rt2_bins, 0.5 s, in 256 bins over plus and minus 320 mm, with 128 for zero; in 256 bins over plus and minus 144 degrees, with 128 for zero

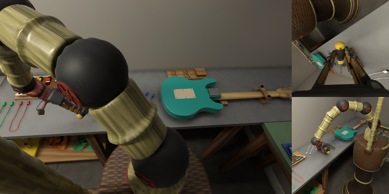R 401 329 127, -1 -63 -77, 50 67 -55, 32. Base. Camera -82 58 832, 62 -7 -78, -8 -100 3

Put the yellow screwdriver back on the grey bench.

0 151 185 120 145 117 103 255 128 128 128
